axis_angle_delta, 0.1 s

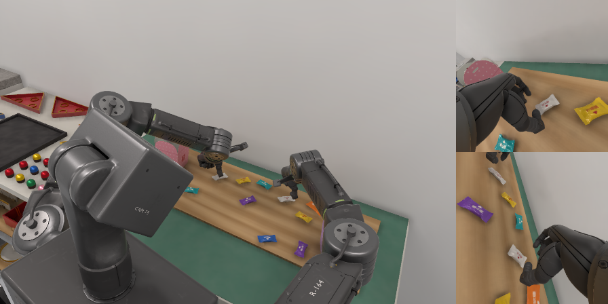R 682 24 49, 15 -10 -98, 66 75 2, 20, tips 13 17 90, 14 62 91, 5 37 63, -8 33 56, -18 33 50. L 620 260 44, 16 -7 -98, -43 -90 0, 19, tips 14 -17 90, 14 -62 92, 5 -36 63, -8 -34 56, -18 -33 50. Base. Camera -105 -299 734, 68 48 -56, 60 -80 5

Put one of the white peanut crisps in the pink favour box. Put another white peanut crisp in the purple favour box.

right position: 0.0 -0.1 -3.3; rotation: 0.86 0.52 0.00 0.5; gripper: 2.0; thumb: 0.0 0.0 -0.1; index: -0.1 0.0 0.0; middle: 0.0 0.0 0.0; ring: 0.0 0.0 -0.1; little: 0.1 0.0 0.0
left position: 1.1 -0.6 -2.9; rotation: -0.18 -0.58 0.80 0.1; thumb: 0.0 0.0 0.0; index: 0.0 0.0 0.0; middle: 0.0 0.0 0.0; ring: 0.0 -0.1 0.0; little: 0.0 0.0 0.0
base: 0.0 0.0 0.0
